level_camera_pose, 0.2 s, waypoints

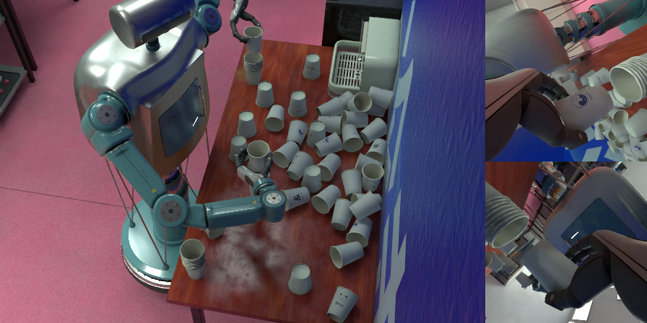R 7 1389 1132, 30 5 95, -95 10 29, 57, tips 16 11 124, 21 84 125, 4 83 126. L -4 1387 1687, 63 41 -66, 74 -8 66, 58, tips 15 -10 125, 21 -83 126, 4 -82 126. Base. Camera 1614, -2 78 62, 100 3 0
R502847533530505595405510529057t500500500i500500500m500500500 L499847672563541434574492566058t500500500i500500500m500500500 B500500500

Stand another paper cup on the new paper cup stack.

R502853534531504595405509530054t500502500m500499500 L498852672563541434575491566056t500499500m500501500
